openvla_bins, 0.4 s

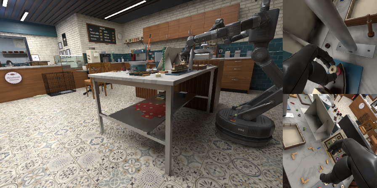R 880 -714 1569, 4 96 27, -99 2 10, 65, tips 15 6 124, 24 87 125, 6 87 126, -10 40 66, -22 39 59. L 457 -315 1237, 5 96 26, 9 26 -96, 18, tips 14 -25 125, 24 -58 126, 6 -57 126, -10 -43 56, -22 -41 51. Base. Camera 934, -4 -96 -27

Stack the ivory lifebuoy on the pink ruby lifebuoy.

128 128 128 128 128 128 174 128 128 128 128 128 128 128 128 128 128 128 128 128 128 128 128 134 130 129 128 128 7 128 128 128 128 128 128 128 128 128 128 128 128 128 128 128 128 128 128
